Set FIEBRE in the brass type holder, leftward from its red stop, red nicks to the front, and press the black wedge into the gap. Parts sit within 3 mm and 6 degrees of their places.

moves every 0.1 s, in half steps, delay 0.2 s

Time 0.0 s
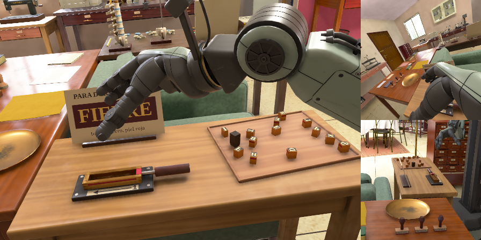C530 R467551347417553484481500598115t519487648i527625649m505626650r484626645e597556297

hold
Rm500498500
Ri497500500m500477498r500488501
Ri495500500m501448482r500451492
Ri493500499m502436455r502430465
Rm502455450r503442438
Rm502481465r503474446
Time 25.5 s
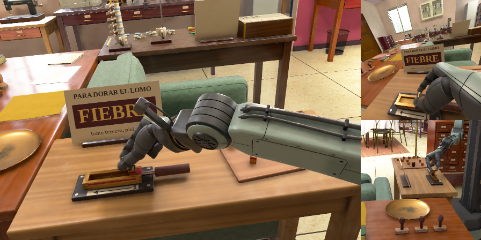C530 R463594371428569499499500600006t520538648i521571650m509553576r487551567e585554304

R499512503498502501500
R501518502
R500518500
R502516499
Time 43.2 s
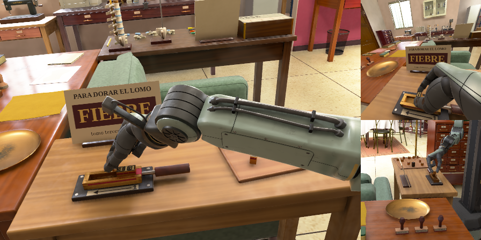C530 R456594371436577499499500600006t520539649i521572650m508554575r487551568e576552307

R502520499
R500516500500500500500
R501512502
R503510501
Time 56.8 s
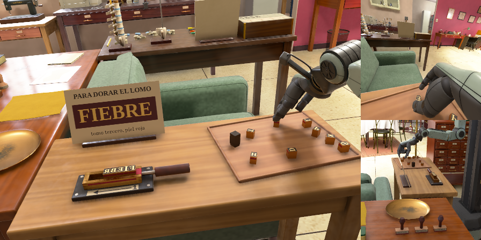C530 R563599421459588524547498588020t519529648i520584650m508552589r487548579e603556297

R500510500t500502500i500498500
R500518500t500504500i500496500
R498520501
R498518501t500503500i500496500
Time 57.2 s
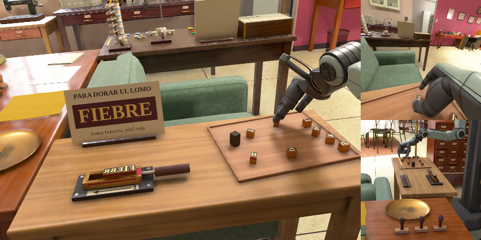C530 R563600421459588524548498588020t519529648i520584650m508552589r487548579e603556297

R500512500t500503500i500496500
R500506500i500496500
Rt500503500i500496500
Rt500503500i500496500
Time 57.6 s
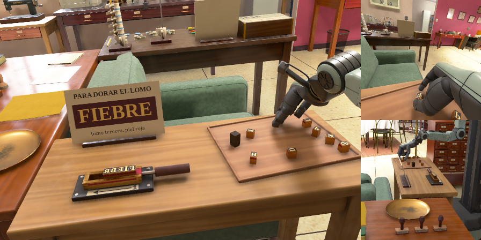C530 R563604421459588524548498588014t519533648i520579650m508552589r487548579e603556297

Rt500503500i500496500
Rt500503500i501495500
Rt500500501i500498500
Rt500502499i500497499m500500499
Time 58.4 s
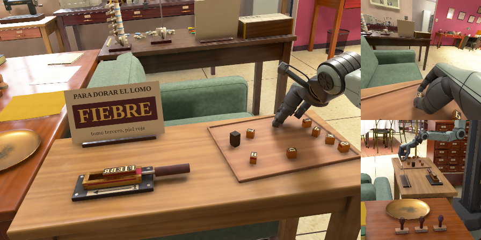C530 R563604421459588524548498588006t520537648i521572650m508553588r487548579e603556297

R496470498m500500496r500500497
R485460493500498500500m500500496r500500497
R460458481500494500500i502491497m500500496r500501497
R434462470500490500500m500500496r500501497
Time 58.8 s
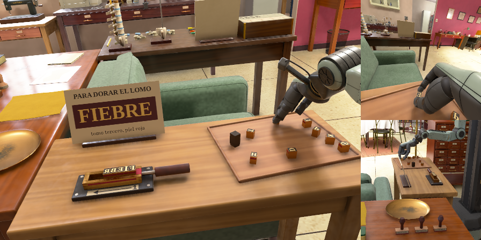C530 R562601421459588524548498588005t520538648i521572650m508553583r487548574e603556297

R411472462500488500500
R393482454500486500500m500500497r500501497
R387492452498486501500
R386498450498484501500
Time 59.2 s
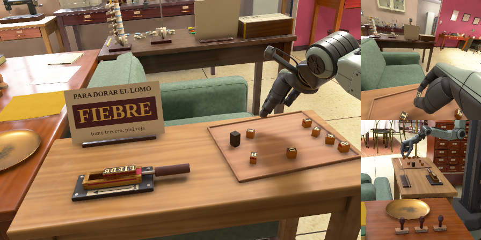C530 R549593415458588522542497591005t520538649i522572650m508553578r487549570e602556297

R386500450498484501500m500501499r500502499
R386500450498484501500
R386500450498484501500
R386500450500484500500
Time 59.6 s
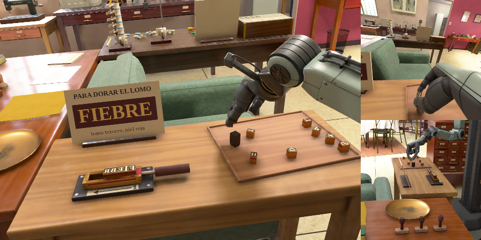C530 R524592403456588517532498595005t520538649i522572650m508553576r487551568e599556300

R386500450500484500500
R386500450498484501500
R386498450498484501500
R387498449499484503500
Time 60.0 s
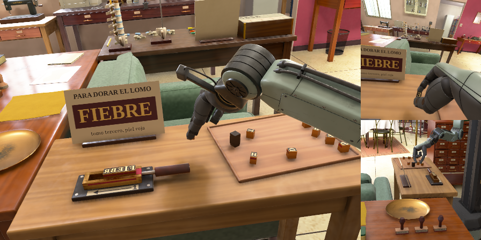C530 R498592392455589512521497598006t520538649i522572650m508554576r487552567e590555304

R387500449499486503500
R388500451498486501500
R391500454498484501500
R400502457500486500500
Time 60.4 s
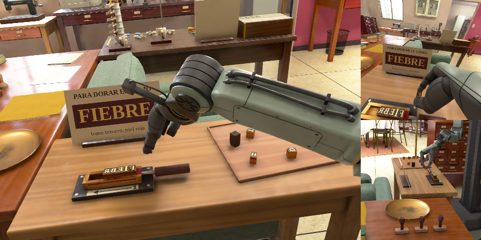C530 R476592382454588508511498599006t520538649i522572650m508554576r487552567e577552308

R427506468500490500500
R452506480498494501500
R479506490498496501500
R493502497t502510497i500492498
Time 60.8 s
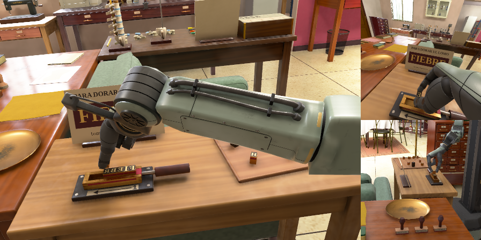C530 R451593371454589503501498600006t520538649i522572650m508554576r487552567e562546310

hold
hold
hold
R503504501503498501500
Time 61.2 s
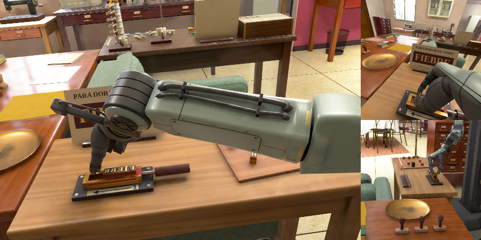C530 R448594370453588501499498600005t520539648i521572650m508554576r487552567e560545310

R503508501506498501500
R503514501
R500518500
R500520500
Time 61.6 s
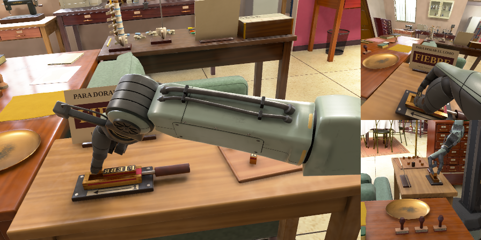C530 R448595370453588502498496600005t520539648i521573650m508554576r487552567e561546310

R500516500
R500510500
R503508501
R503506501t501508498i502490497
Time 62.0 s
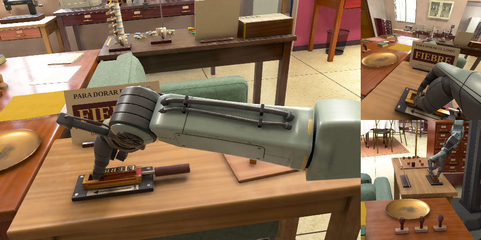C530 R448599370453588503498496600005t520539648i521573650m508554576r487552567e561546309

R503504501
R503504501
hold
hold
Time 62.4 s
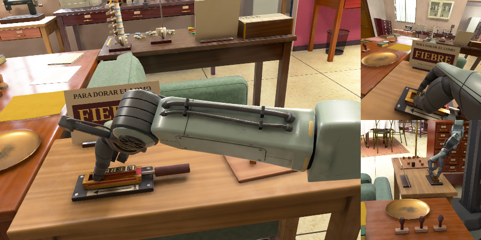C530 R449600370453588503498496600005t521539648i521573650m508554576r487552567e561546309

Rt499506498i501492498
Rt499502499i500497499
R502506499t500499500i500501500
hold
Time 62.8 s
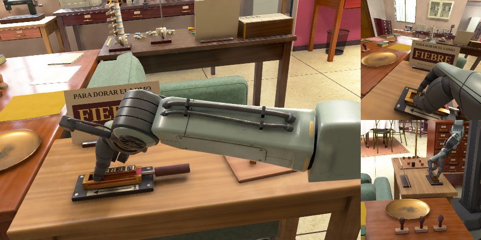C530 R449600370452588503498496600005t522539648i522573650m508554576r487552567e561546309

R502502499t500499500i500501500
R500500500t499498500
R500492500t500496500i500502499
R500482500t499493500i499507499m500499503r500498503
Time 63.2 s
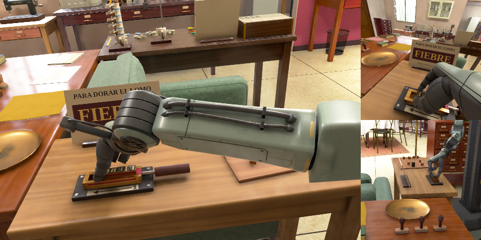C530 R449600370453588503498496600008t522538648i521575650m508554576r487552567e562546309

R504474502t499492501i499508500m500497505r500497507
R511468505500498500500t498495500m500498509r500497508
R532470512499494503500t499498500i499502500m500499508r500499507
R557476524497490507500t499499500m500500504r500500505
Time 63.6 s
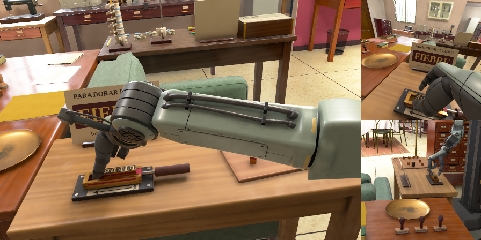C530 R450596370453588503498496600017t521530649i521582650m508552580r487549572e562546309

R588486536497486509500m500500503
R611496545496484512500m500500503r500500502
R618502548497482514500
R615502547497482514500m500501502
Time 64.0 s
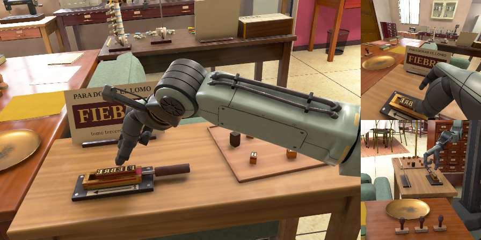C530 R464591376448586497489497599019t520529649i520583650m508551586r487549579e574551309

R607502543496482512500
R600502540495484511500
R598502540496484508500
R598504540496484508500
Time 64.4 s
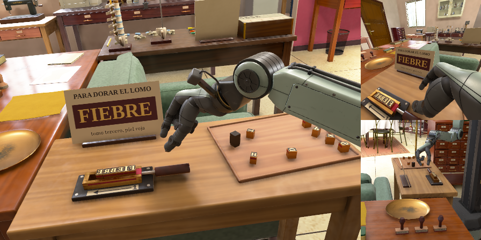C530 R486591384442580488478498597020t520529649i520583650m508552589r487549579e593555304

R596504541495484511500
R595508539495484511500
R595512539494484509500
R588514536493486507500
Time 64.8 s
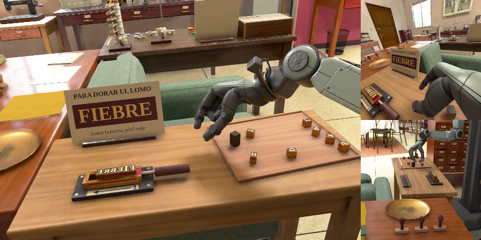C530 R511592394437575477465499594020t520529649i520583650m508552589r487549579e599556303

R569516530495490506500
R545516520498492504500
R520514508
R504510502
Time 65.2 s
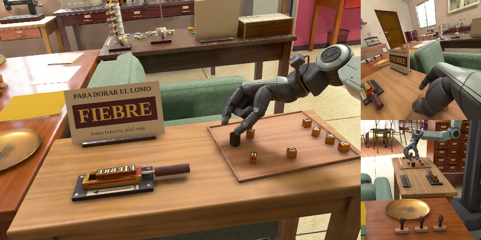C530 R528595400435569468456500590020t520529649i520583650m508552589r487549579e600555308

R500504500499500498500
hold
hold
hold
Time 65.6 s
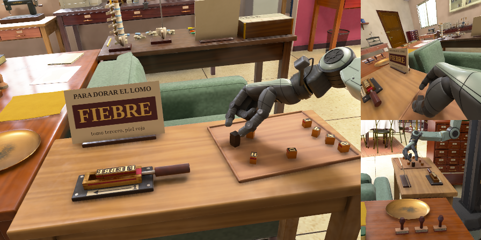C530 R529596401436569467455500589020t520529649i520583650m508552589r487549579e600555310

R500510500t500502500i500499500
R498520501t499505500i500496500
R498524501
R500522500t500504500i501496500
R501514502t500504500i500496500
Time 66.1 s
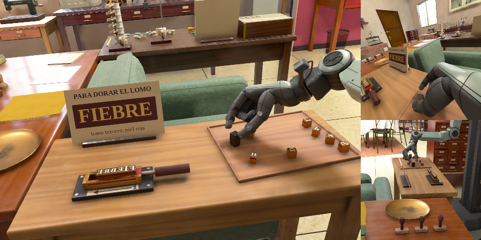C530 R529598401436569467455501589017t520531649i520582650m508552589r487549579e600555311

R501506502t500504500i500496500
Rt500504500i500496500
Rt500504500i500496500
Rt500504500i500496500
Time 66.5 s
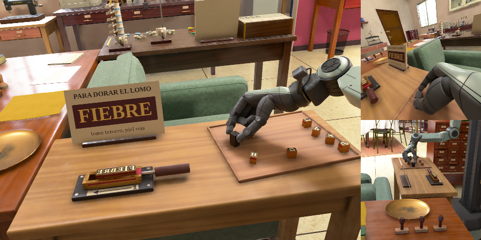C530 R529602402436569467455501589009t519536649i521577650m508552589r487549579e600555311

Rt500499500i500498500
Rt500503499i500497499
Rt501507498i501493498m500500497r500500497
Rt501511497i501491497m500500496
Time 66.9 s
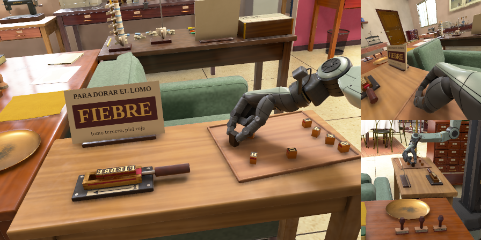C530 R529602402436569467455501589006t519538649i521575650m508552589r487549579e600555311

R500498500r500500496
R500492500m500500496r500500497
R499482498i501491498m500500496r500500497
R493470497m500500496r500500497
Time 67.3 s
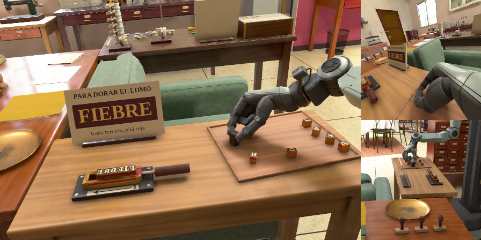C530 R529602401436569467455501589004t520539648i521573650m508552586r487549576e600555311

R483462492500502500500m500500496r500501497
R456460482500508500500
R429462471500512500500m500500496r500501497
R409472463500514500500
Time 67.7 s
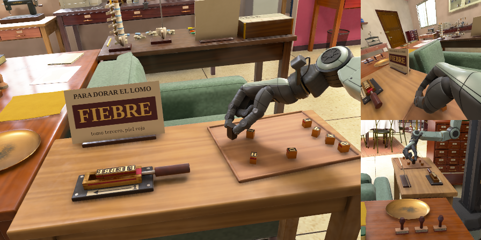C530 R526595400435569468457501590004t519539648i521573650m508552580r487549572e600555310

R397482459500516500500m500501498r500501497
R393490457501516502500
R392496456501516502500m500502499r500501498
R392500456501518502500
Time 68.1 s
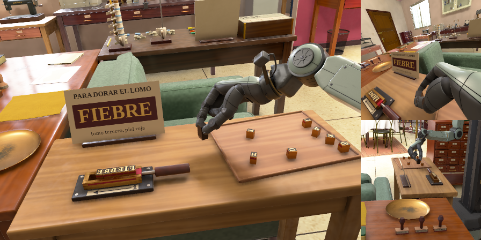C530 R506589393433570476467501594004t519539648i521573650m508553577r487551568e599556304

R393500457501518502500
R393500457500518500500
R393500457498516501500
R394500459499516503500
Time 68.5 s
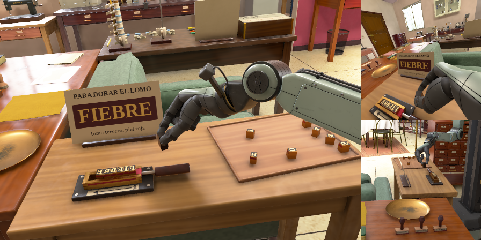C530 R485589385430570484478500598005t519539648i521573650m508554576r487551567e595555304

R394502459500518500500
R393502457500518500500
R408504461500514500500
R436506474500510500500
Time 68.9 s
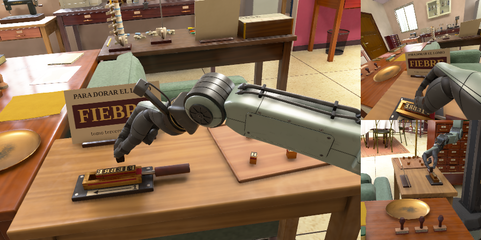C530 R458589374428569494492501600005t519539648i521573650m508554576r487551567e582553307

R464506486500506500500
R488504496
R500502500
hold
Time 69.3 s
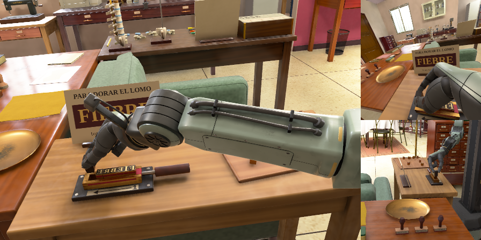C530 R445591370428570499499500600005t519539648i521573650m508554576r487551567e570550308

R500500500
hold
hold
R500500500500502500500
R502502499501504502500
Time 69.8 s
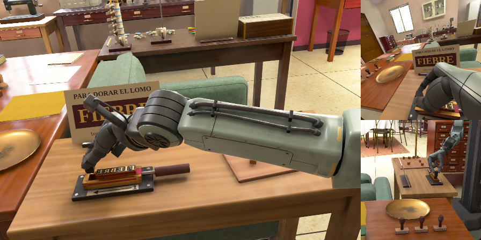C530 R445591370428570499499500600005t519539648i521573650m508554576r487551567e569549308

R503506498501504502500
R503514498
R500516500502502499500
R500518500
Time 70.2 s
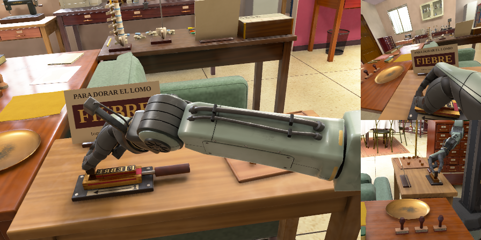C530 R445591369428569501501500600005t519539648i521573650m508554576r487551567e570549308

R500516500
R500514500
R500508500
R501508502
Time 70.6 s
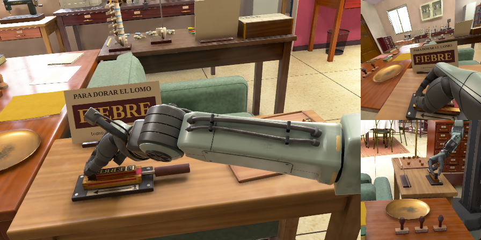C530 R445596369428569502502499600005t519539648i521573650m508554576r487551567e569549308

R503506501
hold
R500500500
hold
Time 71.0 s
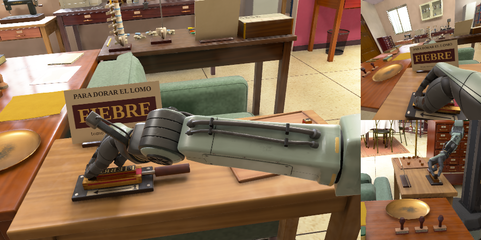C530 R445597370428569502502499600005t519539648i521573650m508554576r487551567e569549308

hold
Rt501507498i501493498
R500502500t500502499i500498499
Rt500499500i500501500
hold
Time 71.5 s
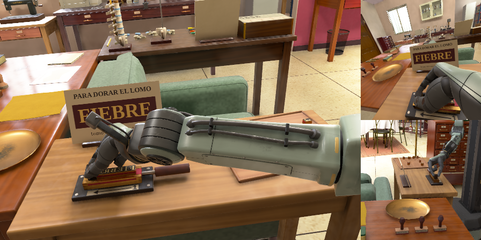C530 R445597370428569502502499600005t519539648i521573650m508554576r487551567e569549308

R500496500501500497500t500499500i500501500
R500492500500500490500t500499500i500501500
R496482501500500476500t500497500i499503500
R491472504503498462500t500496500i499504500m500498503r500499504
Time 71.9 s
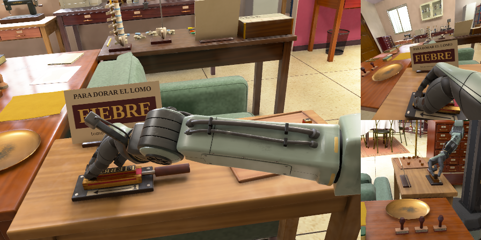C530 R445597370429571502502499600008t519537648i521575650m508554576r487551567e568549308

R486470512504498449500m500499504r500497507
R486474519504498442500m500499509r500498509
R486480522503498444500m499501506r500499507
R489488522504498453500m499500504r500500505
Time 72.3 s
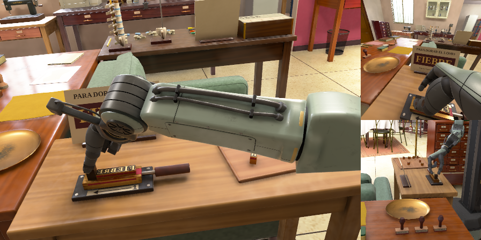C530 R445593371449586503501497600013t519534648i520579650m509553578r487550571e558544310

R494496516504498471500m500500503r500500503
R498502508501500487500m500500503
R499508503499500496500
R500512500m500500503
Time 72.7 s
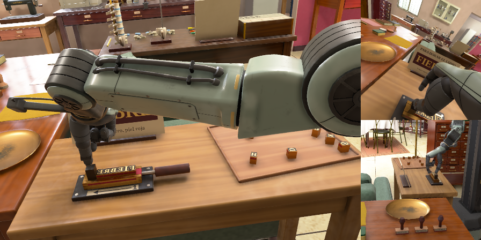C530 R444591376481598505498495600014t519533648i520580650m508553586r487549579e542533315

R499518498
R501524497
R501532497t501498501
R501540497t501496502
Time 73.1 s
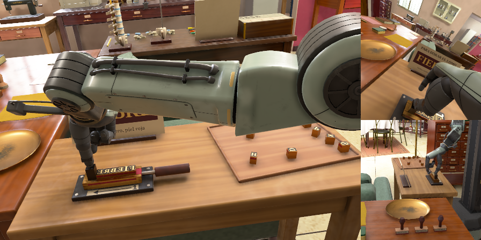C530 R443592376482598505498495600012t518535648i520580650m508553589r487549579e540531316

R501546497499500498500t502493502
R503552498t503491503
R503554498t504489503
R503556501t504487504
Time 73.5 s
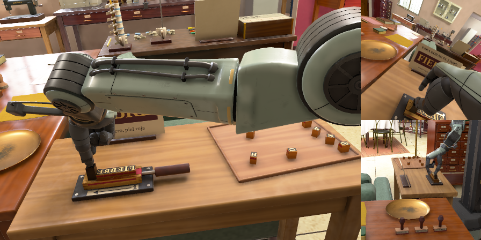C530 R443593375481598504497496600007t517540646i520580650m508553589r487549579e539530316

R503556501t505486504
Rt506484505
Rt506483505
Rt507482505
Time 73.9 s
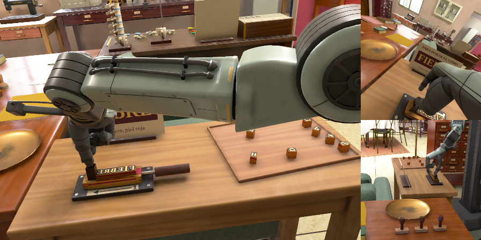C530 R443593375482598503497496600007t517540646i520580650m508553589r487549579e538529316

R503556498t508481504
R503546498t508480504
R504534499t508479504
R503520501t508480504
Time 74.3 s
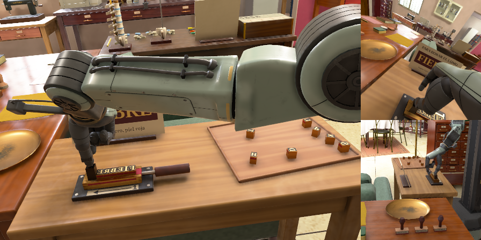C530 R443593375482598503497497600009t517538647i520580650m508553589r487549579e538529317

R502506499t508482503
R503498493t507484502
R504494488t503491500
R502492482t496508498
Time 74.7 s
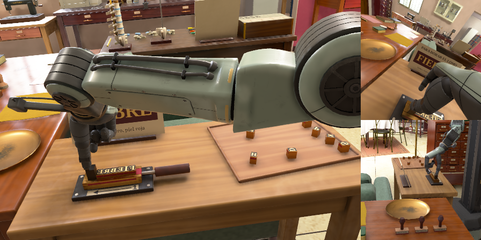C530 R444592376483598503497497600021t523526651i520580650m508553589r487549579e540531316

R502500474t494514498
R503514476t494513498
R501524484
R502524492
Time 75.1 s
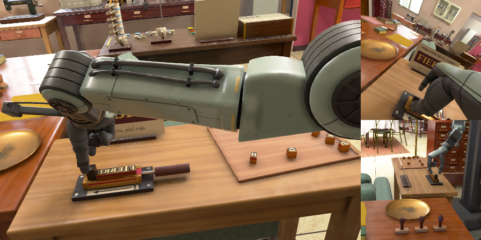C530 R444592371482598504498495600019t521528650i520580650m508553589r487549579e541533314

R501518497
R502510499
R500504500
hold
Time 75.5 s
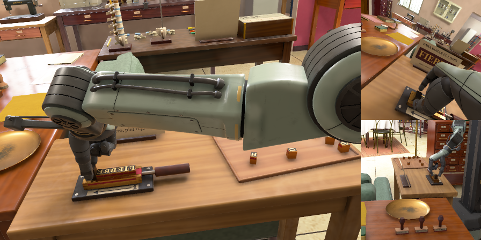C530 R444596370482598504498496600015t519532649i520580650m508553589r487549579e542533313

hold
hold
Rt500502500i500497500
R500502500t500506500i501494500
Ri501494500
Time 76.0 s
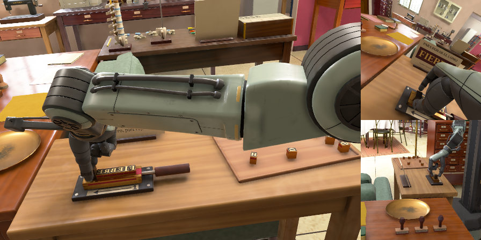C530 R444597370482598504498495600015t519532649i520579650m508553589r487549579e541533313

Rt500506500i501494500
Rt500501500i500494500
Rt500502499i500498499
Rt501506498i501495498
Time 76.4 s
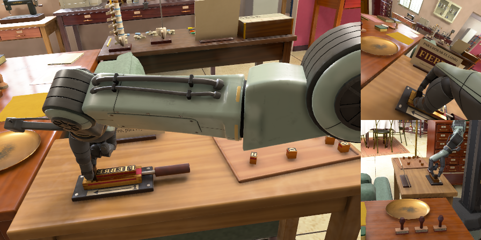C530 R444597370482598504498496600007t519537649i521573651m508553589r487549579e541533313

Rt501511497i501492497m500500497r500500497
Rt501513497i502490497m500500496
Rt501512497r500500496
Rm500500496r500500497
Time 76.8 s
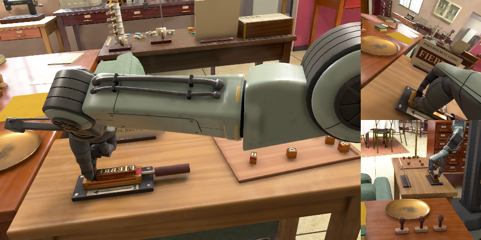C530 R444597370482598504498496600005t519538649i521572650m508553588r487549578e541533313

Rm500500496r500500497
R501498502i501490497m500500496r500500497
R501496502m500500496r500501497
hold
